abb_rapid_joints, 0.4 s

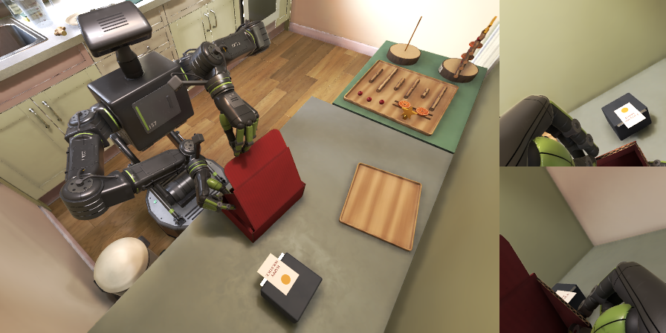R joints 100 27 -106 117 -164 104 0, 572 -92 912, 90 32 -30, 37 -92 14, 0, tips 15 39 124, 17 52 125, 6 45 63, -10 43 56, -22 42 51. L joints 122 20 -86 89 74 -76 77, 541 -19 1062, 25 -25 -93, -97 1 -26, 0, tips 15 -40 124, 24 -50 125, 6 -48 124, -10 -41 61, -21 -41 54. Torso joints 211. Base. Camera 844 -275 1534, -42 41 -81, 74 68 -4
T_ROB_R: MoveAbsJ [99.8,26.6,-106.1,117.2,-164.4,103.6,-0.2], vmax, fine, tool0;
T_ROB_R: g_MoveTo 0.0;
T_ROB_R: Set_thumb [15.3,38.6,123.5];
T_ROB_R: Set_index [16.6,52.4,124.6];
T_ROB_R: Set_middle [6.4,45.3,62.9];
T_ROB_R: Set_ring [-10.4,42.6,56.2];
T_ROB_R: Set_little [-21.8,41.8,50.9];
T_ROB_L: MoveAbsJ [121.6,20.4,-85.5,89.3,74.4,-75.6,76.7], vmax, fine, tool0;
T_ROB_L: g_MoveTo 0.0;
T_ROB_L: Set_thumb [15.0,-40.5,124.1];
T_ROB_L: Set_index [23.6,-49.8,125.1];
T_ROB_L: Set_middle [5.7,-48.0,123.8];
T_ROB_L: Set_ring [-9.7,-41.4,60.6];
T_ROB_L: Set_little [-21.2,-40.5,54.5];
Set_torso [210.8];
Set_base [0.0,0.0,0.0];

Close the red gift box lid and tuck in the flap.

T_ROB_R: MoveAbsJ [99.8,26.7,-106.2,117.0,-164.2,102.9,-0.7], vmax, fine, tool0;
T_ROB_R: Set_thumb [15.1,60.6,113.8];
T_ROB_R: Set_index [21.4,30.2,113.1];
T_ROB_R: Set_middle [6.3,45.4,62.9];
T_ROB_R: Set_ring [-10.7,42.9,56.1];
T_ROB_R: Set_little [-21.4,41.9,50.8];
T_ROB_L: MoveAbsJ [121.0,22.8,-87.8,97.6,72.5,-75.1,83.1], vmax, fine, tool0;
T_ROB_L: Set_thumb [15.3,-44.2,123.6];
T_ROB_L: Set_index [23.5,-48.0,124.8];
T_ROB_L: Set_middle [6.3,-48.7,124.7];
T_ROB_L: Set_ring [-9.8,-41.6,60.6];
T_ROB_L: Set_little [-20.9,-40.5,54.4];
Set_base [0.1,0.1,0.0];
